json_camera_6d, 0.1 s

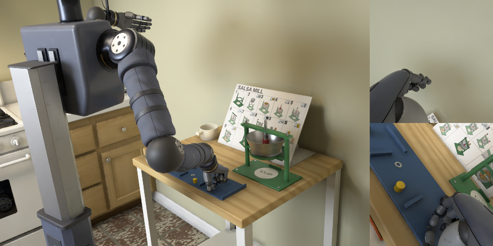R 106 248 1351, 8 94 33, 44 -33 84, 3, tips 18 33 107, 19 58 108, 6 44 67, -10 41 60, -21 40 54. L -158 -439 1554, 99 10 3, 1 17 -98, 96, tips 15 12 123, 21 -106 124, 4 -106 125, -13 -107 122, -28 -104 102. Base. Camera 693, -8 -94 -33
{"right": {"position": [0.106, 0.248, 1.351], "rotation": [-0.896, -0.072, 0.439, 0.436, -0.329, 0.837], "gripper": 0.003, "thumb": [0.018, 0.033, 0.107], "index": [0.019, 0.058, 0.108], "middle": [0.006, 0.044, 0.067], "ring": [-0.010, 0.041, 0.060], "little": [-0.021, 0.040, 0.054]}, "left": {"position": [-0.158, -0.439, 1.554], "rotation": [0.103, -0.980, -0.171, 0.012, 0.173, -0.985], "gripper": 0.096, "thumb": [0.015, 0.012, 0.123], "index": [0.021, -0.106, 0.124], "middle": [0.004, -0.106, 0.125], "ring": [-0.013, -0.107, 0.122], "little": [-0.028, -0.104, 0.102]}, "base": [0.000, 0.000, 0.000]}

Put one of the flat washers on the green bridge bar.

{"right": {"position": [0.113, 0.217, 1.351], "rotation": [-0.880, -0.084, 0.468, 0.468, -0.327, 0.821], "gripper": 0.000, "thumb": [0.018, 0.036, 0.105], "index": [0.019, 0.054, 0.106], "middle": [0.006, 0.044, 0.067], "ring": [-0.010, 0.041, 0.059], "little": [-0.021, 0.040, 0.054]}, "left": {"position": [-0.158, -0.439, 1.554], "rotation": [0.103, -0.980, -0.171, 0.012, 0.173, -0.985], "gripper": 0.096, "thumb": [0.015, 0.012, 0.123], "index": [0.021, -0.106, 0.124], "middle": [0.004, -0.106, 0.125], "ring": [-0.013, -0.107, 0.122], "little": [-0.028, -0.104, 0.102]}, "base": [0.000, 0.000, 0.000]}
